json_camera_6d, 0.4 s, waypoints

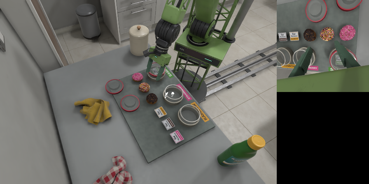R 77 -91 934, -22 77 59, -62 -58 52, 70. Camera 834, 0 -57 -82
{"arm": {"position": [0.077, -0.091, 0.934], "rotation": [-0.750, 0.253, -0.611, -0.622, -0.583, 0.523], "gripper": 0.070}}

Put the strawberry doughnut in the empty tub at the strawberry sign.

{"arm": {"position": [-0.006, -0.108, 1.018], "rotation": [-0.889, 0.378, -0.260, -0.459, -0.727, 0.511], "gripper": 0.070}}
